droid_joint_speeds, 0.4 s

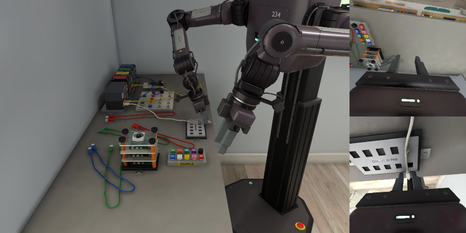R joints 78 51 -115 114 -61 0 0, 289 -163 26, -29 18 -94, -51 -86 -1, 23. L joints 93 66 -88 100 -73 -1 97, 555 294 248, 34 -17 -93, 47 88 1, 40. Torso joints 779. Base. Camera 922 760 640, -40 -79 -47, -88 47 -3

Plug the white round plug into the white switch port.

[0.00, 0.00, 0.00, 0.00, 0.00, 0.00, 0.00, 1.00, 0.00, 0.00, 0.00, 0.00, 0.00, 0.00, 0.00, 0.63, 0.000, 0.000, 0.000, 0.000]
